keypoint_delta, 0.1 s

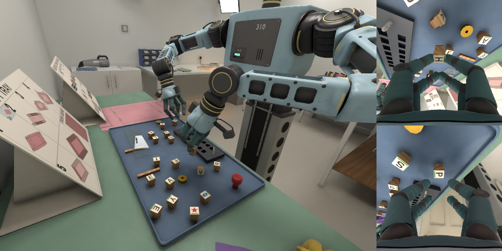R -32 305 731, 35 91 -23, 53 1 85, 30, tips 19 -23 131, 19 23 131, -19 23 131, -19 -23 131. L 17 274 441, -34 91 23, -56 0 -83, 13, tips 18 15 129, 19 -15 130, -19 -5 127, -19 5 127. Base. Camera 374, 2 44 90, 100 -6 0

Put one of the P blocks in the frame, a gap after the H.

R500500500497500496502500504t500500500i500501501m500500500r500500500 L488500503550498564551498521t500476488i500535478m500526482r500474482 B500500500
